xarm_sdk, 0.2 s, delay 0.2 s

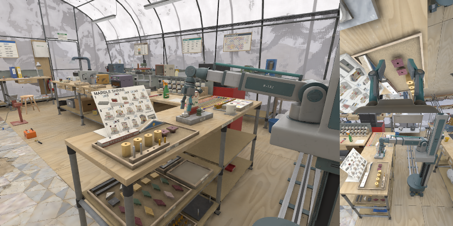R 651 178 1011, 5 18 -98, -96 28 0, 56. Base. Camera -16 1086 1294, 64 -72 -27, -75 -66 0
arm.set_servo_cartesian([650.8, 177.6, 1011.2, -179.9, 11.0, -106.1])
arm.set_gripper_position(494)
base.move(0.0, 0.0, 0.0)

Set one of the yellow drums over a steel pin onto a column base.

arm.set_servo_cartesian([649.3, 299.4, 1004.8, -180.0, 11.6, -104.9])
